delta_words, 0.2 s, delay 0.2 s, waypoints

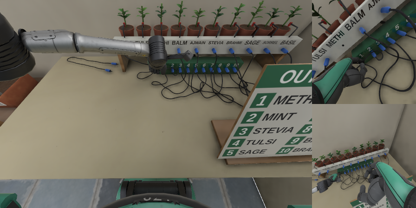R 289 -16 194, -61 76 21, 52 20 83, 14, tips 17 26 106, 17 68 108, 6 43 74, -10 41 66, -22 39 60. L 20 367 415, 0 100 -1, 0 -1 -100, 0, tips 33 -78 94, 29 -110 121, 5 -40 64, -10 -38 59, -22 -37 54. Base. Head 0 43. Camera 409, 0 82 57, 100 0 0

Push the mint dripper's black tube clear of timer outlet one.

R left 1 tipaway 0 open 1t500500499i500500500m501500501r500499500l500499500 L right 3 down 5 near 12 ccw 1t500499500i500500500m500500500r500500500l500500500 B500500500
